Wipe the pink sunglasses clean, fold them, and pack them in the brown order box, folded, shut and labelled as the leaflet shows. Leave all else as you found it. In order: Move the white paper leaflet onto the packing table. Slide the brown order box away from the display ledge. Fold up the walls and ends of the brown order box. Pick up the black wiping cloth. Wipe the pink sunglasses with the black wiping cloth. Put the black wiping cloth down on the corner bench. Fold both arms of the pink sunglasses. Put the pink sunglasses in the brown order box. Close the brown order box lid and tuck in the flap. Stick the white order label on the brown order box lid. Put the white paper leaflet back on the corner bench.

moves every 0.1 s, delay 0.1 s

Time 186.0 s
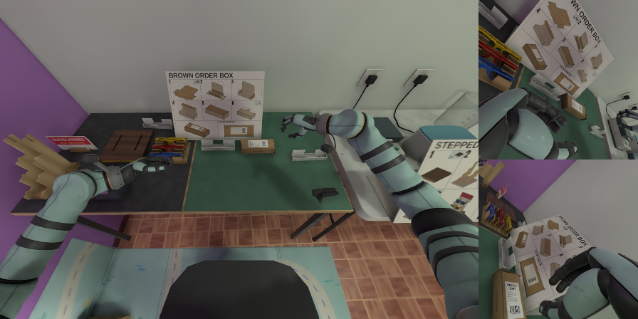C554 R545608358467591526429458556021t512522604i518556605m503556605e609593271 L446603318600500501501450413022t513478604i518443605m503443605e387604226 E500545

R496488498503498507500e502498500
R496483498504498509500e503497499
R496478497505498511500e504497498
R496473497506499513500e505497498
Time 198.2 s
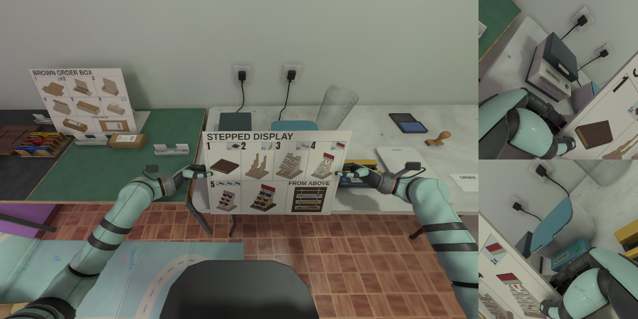C554 R575612318400500500500550587009t512523604i518545606m503547605e610604224 L476612318600500500500450413007t513473605i518455606m503453605e397616231 E500545

Rt501509499i499494498m500498499 Lt500493498i500504498m500501499
Rt500503501i500499500m500498500 Lt501483495i499510496m500503498
Rt500505500 Lt500497500i500501500m500501500
Rt501508498i499494497m500497499 Lt501491497i499508497m500503499
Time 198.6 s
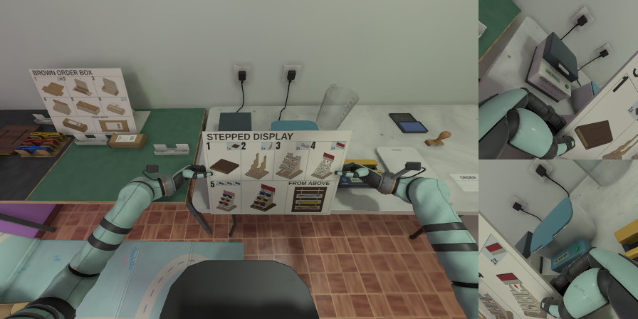C554 R575612318400500500500550587002t513527604i518540605m503542605e610604224 L476612318600500500500450413000t513470604i518459605m503457604e397616231 E500545

Rt502519492i498486493m501494496 Lt502480491i498516492m501507497
Rt504529485i497479488m501491494 Lt504471485i497521488m501510494
R498493498 L498495498
R497482496m500492496 L497484496t504471485i497520488m500509495
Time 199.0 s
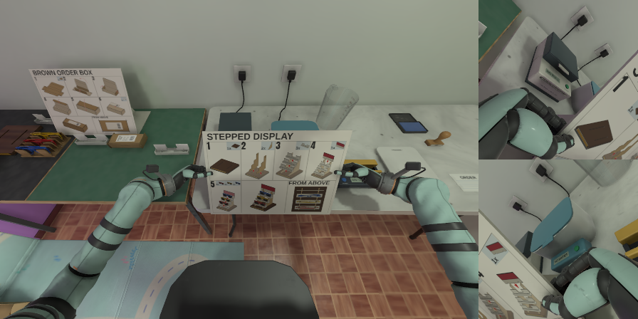C554 R575612318400500500500550587000t513529604i517539604m504540604e610604224 L476612318600500500500450413000t513470604i518460605m504459604e397616231 E500545

R487478494t503526487i497479488 L486480494e498497505
R471482493 L469484493e489492498
R457488493e495505498 L457490492500500499500e482488493
R450494494e491510500 L449496493e480486489
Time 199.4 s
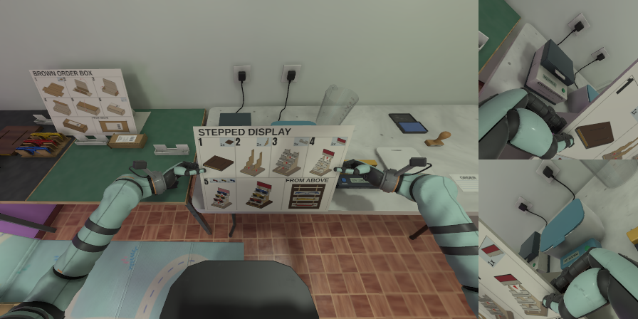C554 R569604316400500500500550587000t513529604i518538604m506540604e612601222 L470605316600501500501450413000t513469604i518460605m507459604e391613230 E500545

R448497494t504528486i497481489e490511501 L447499493e482485488
R448498494e490510503 L447500493e485486488
R448498494e489511505 L448500493i497519489m498510494e487486489
R447498494500499500500e486513507 L448500494e488486490
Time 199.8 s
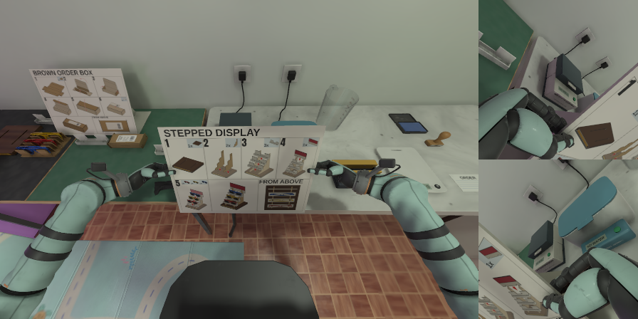C554 R548602314400500500500550587000t512529604i518538604m506540604e609605224 L449602313600500501501450413000t513469604i518461605m507459604e383606221 E500545

R446498493e483514508 L447500494e489486491
R446498493t505528486m498491495e481515508 L446499493e489486493
R446498493e477516508 L447499493500500500500
R447498494e474516507 L448499494
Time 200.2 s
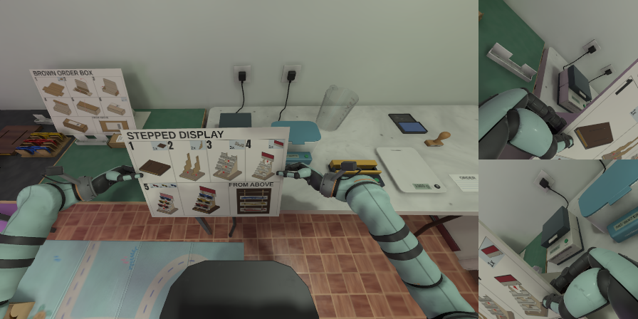C554 R525601311400500499499550587000t513529604i518538604m506539604e599613230 L426601310600500501500451413000t512469604i518460605m502459604e379600215 E500545

R461499495m500493495e483509503 L461499495
R482500497e499501498 L482501498
Re509496495
Ri497482489m502495497
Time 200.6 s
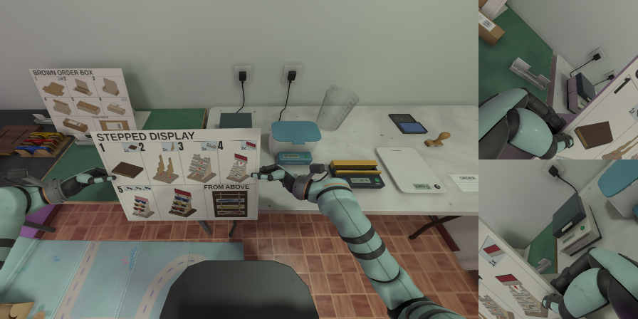C554 R510600309400500499499550587000t513529604i518538604m502539604e589620234 L411601308600500501501451413000t512469604i518460605m502459604e376597214 E500545

hold
B500502500
Ri497481489m500492496 B501509500
B501517500
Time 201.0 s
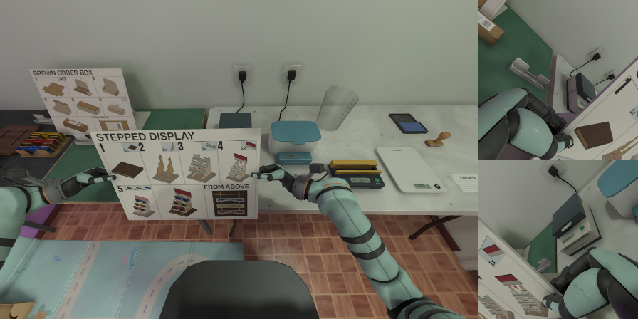C554 R510600309400500499499550587000t513529603i518538604m505540604e587620234 L411600308600500501501451413000t512469604i518460605m502459604e375597214 E500545

B502526500
B502534500
B503542500
B503548500
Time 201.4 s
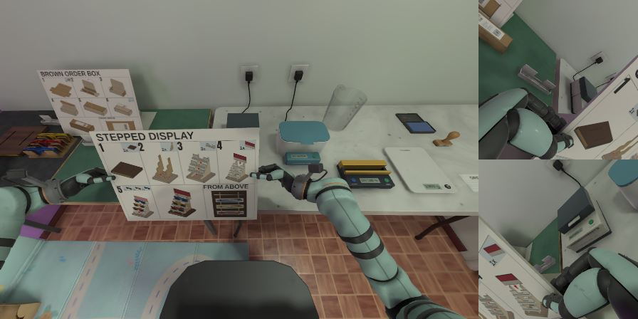C554 R509600309400500499499550587000t513529603i518538604m504540604e587620234 L410600308600500501501451413000t512469604i518460605m502459604e375597214 E500545

B504554500
B504559500
B504566501
B504571500
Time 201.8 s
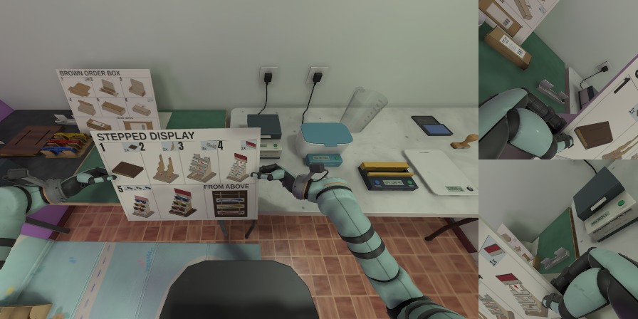C554 R512600310400500499499549587000t513529603i518538604m504540604e592620234 L413601309600499501501451413000t512469604i518460605m502459604e380598215 E500545

R509502499500500501500 B505569500
B505568500
B504566500
B504564500
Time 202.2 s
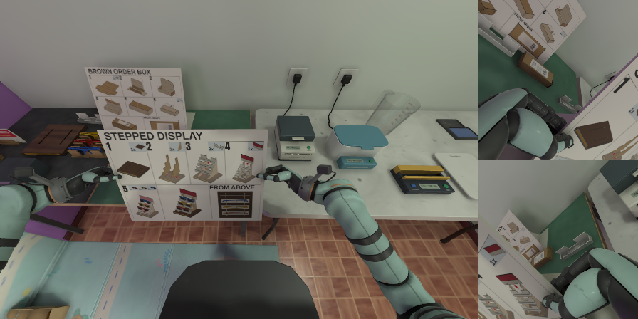C554 R516601309400500499499550587000t513529603i518538604m504540604e595619232 L418602308600500501501450413000t512469604i518460605m502459604e379597214 E500545

B504563501
L500500499 B504560501
B504555500
B504549500
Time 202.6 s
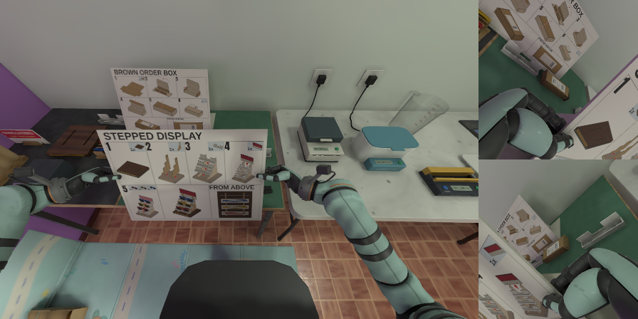C554 R516601309400500499499550587000t513529603i518538604m504540604e595619232 L417602308600500501501450413000t512469604i518460605m502459604e380597214 E500545

B503542500
B502535500
B502528500
Lm502511493 B501519500
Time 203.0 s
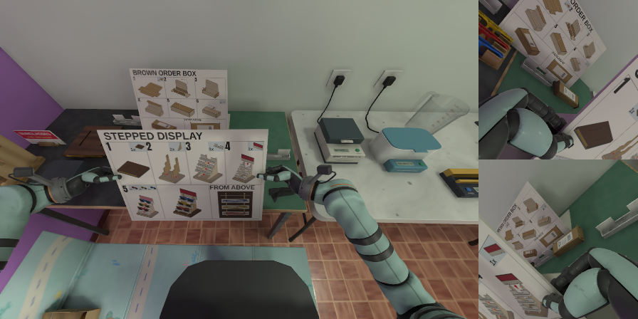C554 R517601309400500499499550587000t513529603i518538604m504540604e599619231 L418602308600500501501450413000t512469604i518460605m502459604e383597213 E500545

B501510500
hold
hold
hold
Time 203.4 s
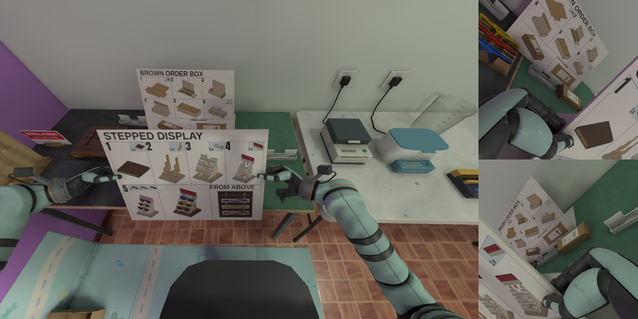C554 R517600309400500499499550587000t513529603i518538604m504540604e599619231 L418602308600500501500450413000t513469604i518460605m504459604e384597214 E500545

hold
hold
R500506519 L500506519
R501512539 L501511539
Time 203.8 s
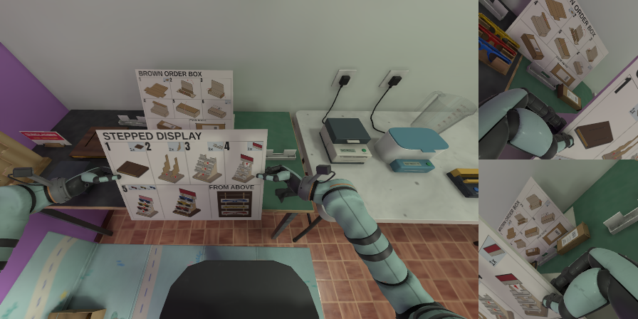C554 R516601309400500499499550587000t513529603i518538604m504540604e598619232 L417601308600500501501450413000t513469604i518460605m505459604e383597214 E500545

R502515546 L502514546
R502515546e491497534 L502514546
R501514542e488497531 L501513542
R501513536 L500513536
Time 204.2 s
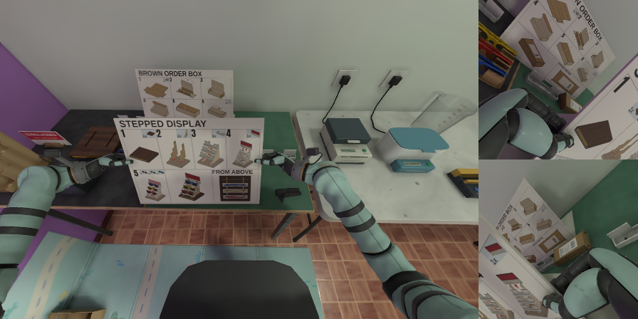C554 R516606328400500498499550587000t513529603i518538604m504540604e595618245 L417607327600499500500450413000t513469604i518460605m505459604e384600232 E500545

R501514523 L501514523
R501515510 L501514510
R501514503 L501513502
R501512500 L501512499
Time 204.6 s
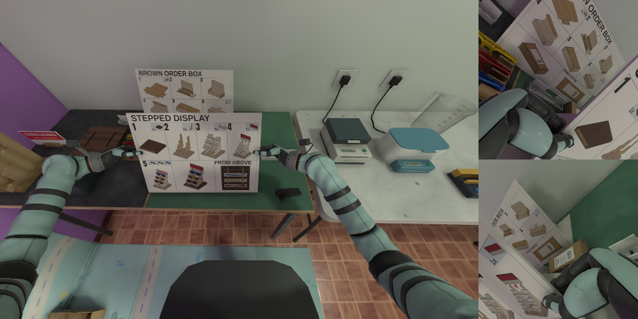C554 R516612339400500498499550587000t513529603i518538604m504539604e591617252 L417613338600499500500450413000t513469604i518460605m505459604e388602244 E500545

R501507499 L501507499t506471485
R501503499
hold
hold
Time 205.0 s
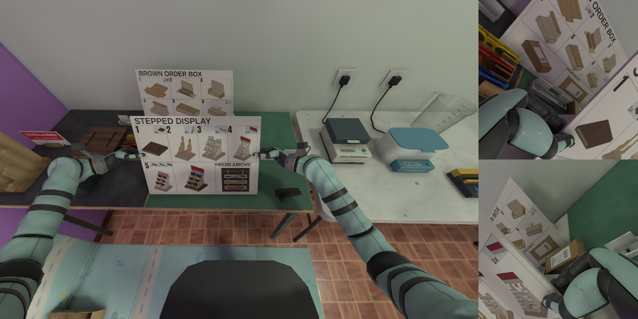C554 R516616339400500499499550587000t513529603i518538604m504539604e590618253 L417616338600500501501450413000t514470604i518460605m505460604e389603245 E500545

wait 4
Rt503517493i498488494m500495497 Lt502481492i498512494m499506496
Rt500503499i500498499m500499499 Lt500497499i500502499m500501499
Rt500499500i500501500m500501500 Lt500501500i500499500m500499500
Rt500499500i500501501m500502500 Lt500501500i500498500m501498500
Rt500499500i500502501m500502500 L501500499t500501500i500498500m501498500
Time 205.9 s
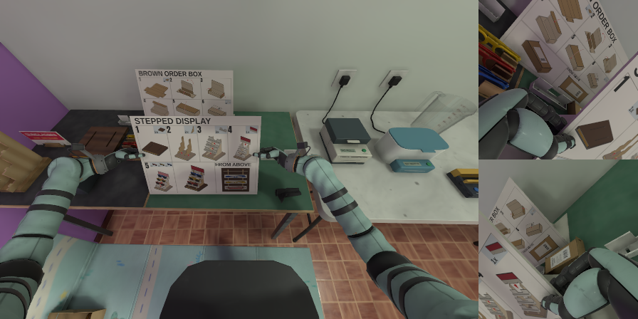C554 R516616339400500499499550587000t513527604i518539605m504540604e590618252 L417616338600500501501450413000t514472604i518459605m504459604e389603245 E500545

Rt500498499i500502500m500503500 Lt500501500i500497500m501497500
Rt500494500i500510500m500511501 Lt500506500i500489501m501490501
Rt500488501i500517501m500515501 Lt499513500i500483501m500485501
Rt500486501i500519501m500517501 Lt499513500i500482500m499482501
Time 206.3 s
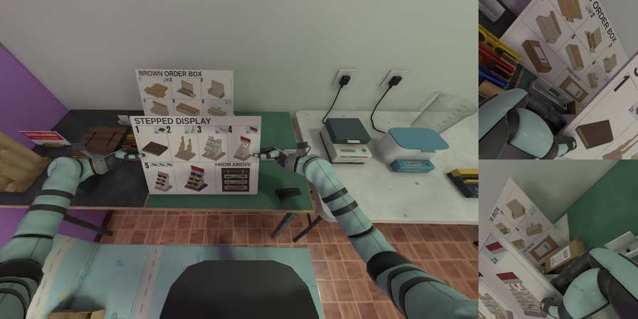C554 R516616339400500499499550587006t513525603i518542605m504544604e590618252 L417616338600500501501450413006t514474604i518455605m505455604e389603245 E500545

Rt500491501i500516500m500513501 Lt499508500
Rt500498500m500508500 Lt500502500
Rt500502500 Lm499497500
Lt500499500i499499500
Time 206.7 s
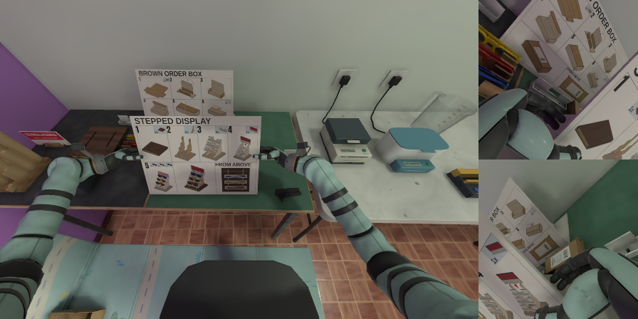C554 R516616339400500499499550587036t513513605i518562606m504562605e590618252 L417616338600500501501450413035t513485604i518438605m504438605e389603245 E500545

Rm500501500
R505501499 L497500499
R513501499 L487501499
R521500498 L480500498
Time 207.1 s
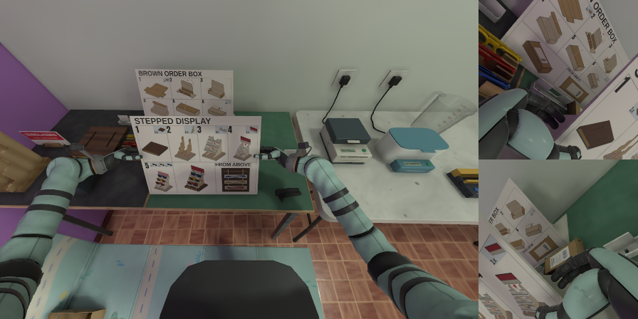C554 R517616339400500499499550587035t513515605i518563606m504563605e591617252 L416616338600500501501450413035t513484604i517437605m503437605e389603245 E500545

R524498495 L478498495
R522494488 L480494488
R515486475 L486487475
R510481465 L491481465
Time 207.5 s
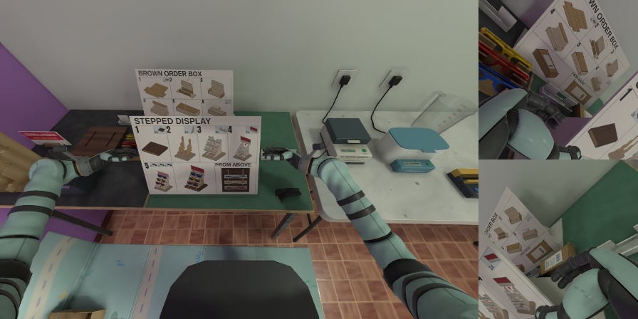C554 R526613335400500499500550587035t513515605i518563606m504563605e597615248 L406614334600500501501450413035t513484604i517437605m503437605e386600244 E500545

R508479461e518495473 L493478461
R507483467e513496478 L495482467
R504492483 L498491482
R501499496
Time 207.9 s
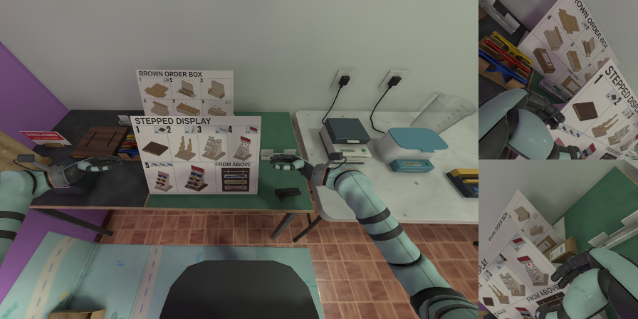C554 R530605322400501500500550587035t513515605i518563606m504563605e605614238 L403606321600501501502451413035t513484604i517437605m503437605e381596229 E500545

hold
hold
hold
hold
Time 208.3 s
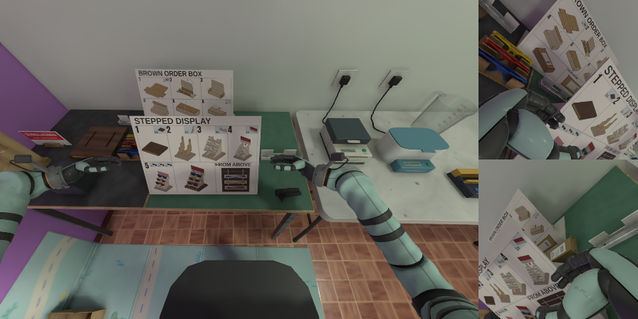C554 R530605321400500499499550587035t513515605i518563606m504563605e605614236 L403606320600500501501450413035t513484604i517437605m503437605e381596227 E500545

R502501498 L502500498
R503501499 L502499498
L502499499
hold
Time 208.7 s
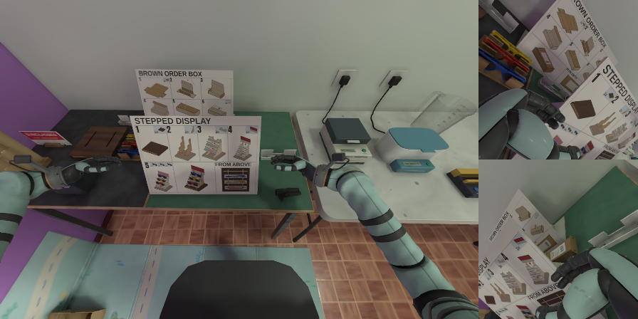C554 R530605321400500499499550587035t513515605i518563606m504563605e606613236 L404605320600500501501450413035t513484604i517437605m503437605e380596227 E500545

hold
hold
hold
hold
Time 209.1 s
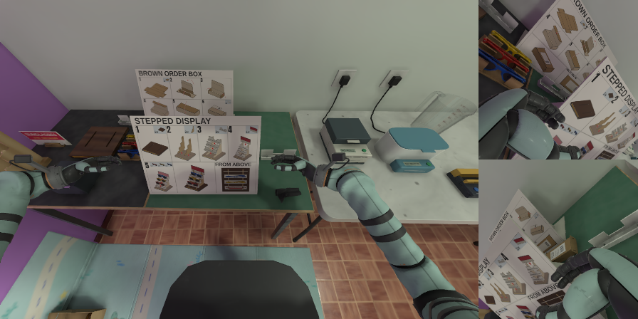C554 R530605321400500499499550587035t513515605i518563606m504563605e606613236 L404605320600500501501450413035t513484604i517437605m503437605e380596227 E500545

R501501499
hold
hold
hold
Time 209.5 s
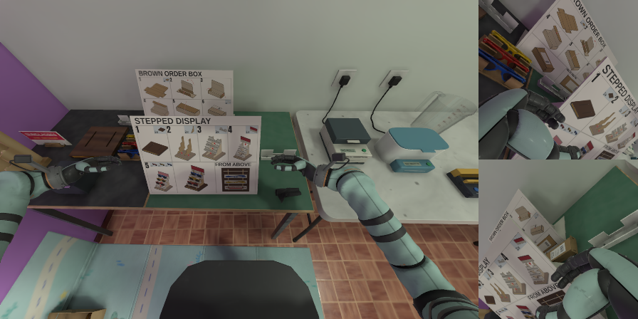C554 R530605321400500499499550587035t513515605i518563606m504563605e606613236 L404605320600500501501450413035t513484604i517437605m503437605e380596227 E500545

done
